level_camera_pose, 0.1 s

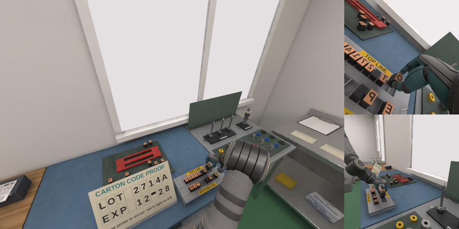R 223 659 495, -16 99 4, -44 -10 89, 9, tips 13 24 104, 13 53 105, 5 38 53. Base. Head -26 31. Camera 742, 0 52 85, 100 0 0
R556665374484599504456490589009t500500500i500500500m500500500 B500500500 E500500

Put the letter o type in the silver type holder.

R556670374483599503456490589000t501515496i502486495
